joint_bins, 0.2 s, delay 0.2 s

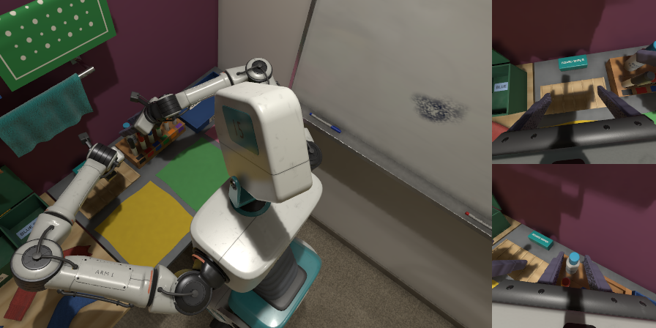R joints 105 27 -103 97 -116 54 -120, 630 -30 883, 66 27 -71, 38 -93 0, 51. L joints 113 35 -111 103 -98 68 70, 562 149 846, 44 0 -90, 0 -100 0, 117. Torso joints 207. Base. Camera -83 300 1799, 27 -46 -85, -78 -62 8

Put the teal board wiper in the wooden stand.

133 135 130 141 130 133 131 101 127 127 128 127 127 127 128 232 128 128 128 128
